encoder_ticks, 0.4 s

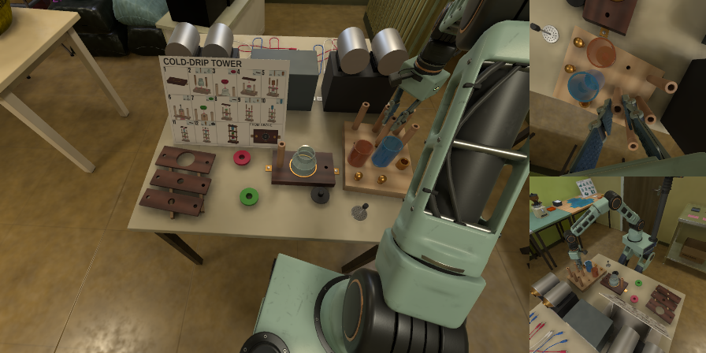R joints -2 42 -12 81 9 58 29, 603 -54 159, 0 0 -100, 64 77 0, 21. Torso joints 315. Base. Camera -16 156 696, 49 16 -86, 32 -95 0
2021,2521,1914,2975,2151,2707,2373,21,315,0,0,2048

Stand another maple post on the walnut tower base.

1940,2458,1913,3013,2139,2733,2455,0,315,0,0,2048
